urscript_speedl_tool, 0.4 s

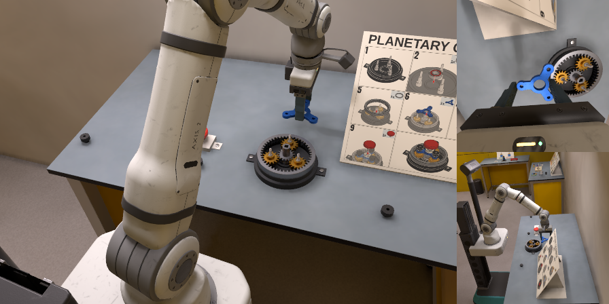R 138 612 772, 0 100 1, -36 1 -93, 67. Camera 710, -5 70 71, 100 7 0

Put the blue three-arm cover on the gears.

speedl(in_tool([-0.025, 0.198, -0.014, 0.02, 0.00, -0.08]), a=5)
rq_move(128)
